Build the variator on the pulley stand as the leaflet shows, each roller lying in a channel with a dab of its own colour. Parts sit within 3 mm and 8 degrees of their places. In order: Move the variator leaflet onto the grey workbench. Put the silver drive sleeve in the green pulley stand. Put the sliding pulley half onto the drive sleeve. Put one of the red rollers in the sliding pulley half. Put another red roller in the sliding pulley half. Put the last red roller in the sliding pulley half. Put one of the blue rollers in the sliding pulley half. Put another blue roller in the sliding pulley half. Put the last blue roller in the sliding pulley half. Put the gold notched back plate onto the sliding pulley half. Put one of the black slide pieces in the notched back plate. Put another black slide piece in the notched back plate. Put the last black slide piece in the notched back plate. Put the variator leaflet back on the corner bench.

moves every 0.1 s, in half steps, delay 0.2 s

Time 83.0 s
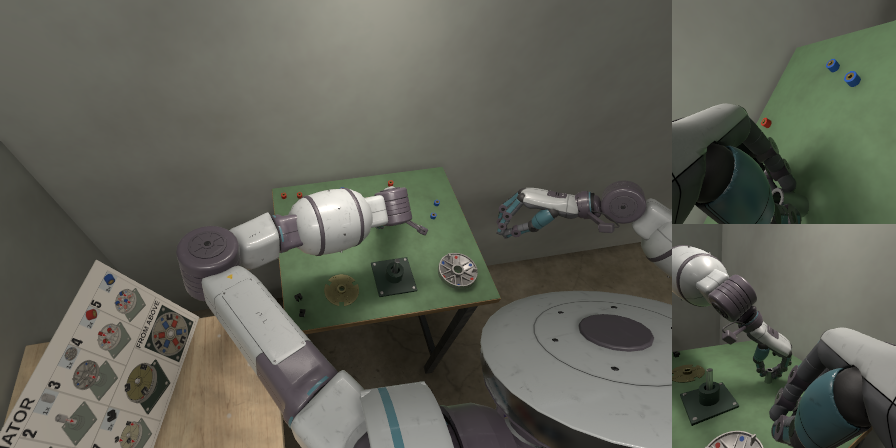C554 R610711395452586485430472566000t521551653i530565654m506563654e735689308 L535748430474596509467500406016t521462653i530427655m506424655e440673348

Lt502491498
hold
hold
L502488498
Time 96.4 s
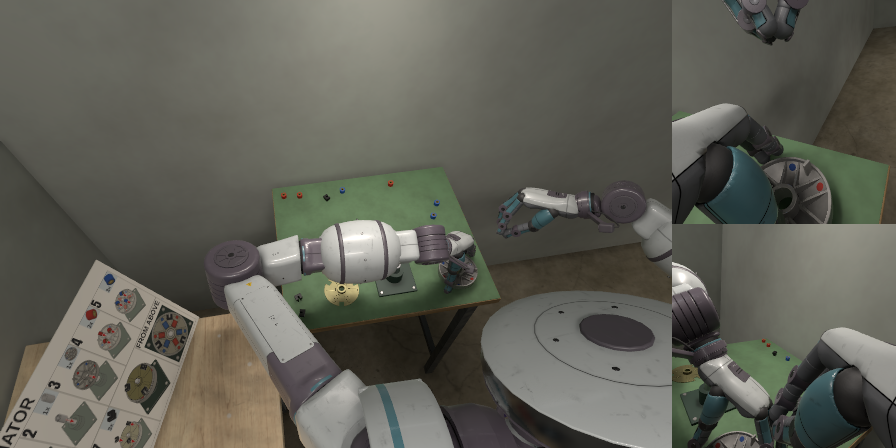C554 R610711395452586485430472566000t521551653i530565654m506563654e735689308 L587751389521597486444500417119t522514652i530371654m506370655e448690351

hold
L500500502t500493502i500504501m500503500
Lt500491502i500506501m500505500
Li500504500
Lt500499501i500495499m500504500
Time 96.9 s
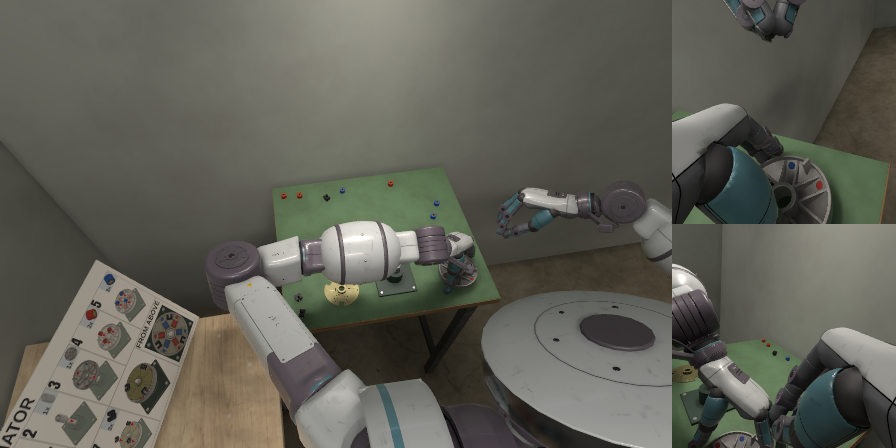C554 R610711395452586485430472566000t521551653i530565654m506563654e735689308 L587751389521597486445500417119t522513652i530373654m506370655e448691351

Lm500504500
hold
Lm500504500
Lt499501500m500504500
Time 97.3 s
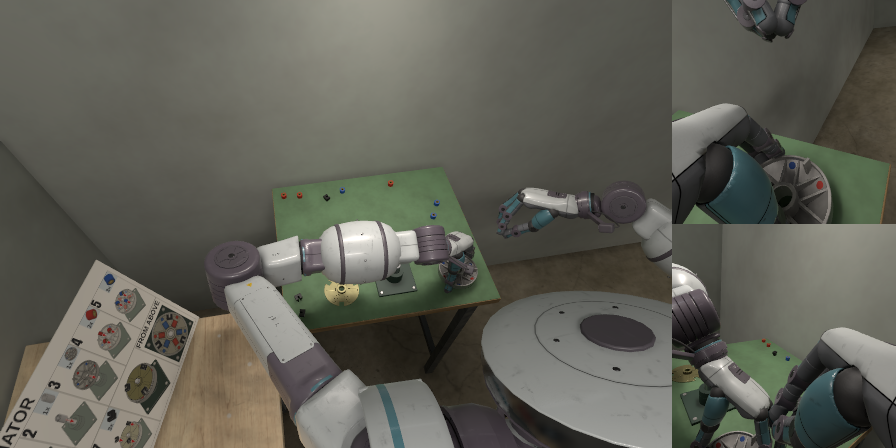C554 R610711395452586485430472566000t521551653i530565654m506563654e735689308 L587751389521597486445500417114t522510653i530375655m506376655e448691351

Lm500504500
Lm500499499
Lt500490502i500504501m500502500
Lt500481504i500510503m500505500
Lt501474503i500514503m500508500
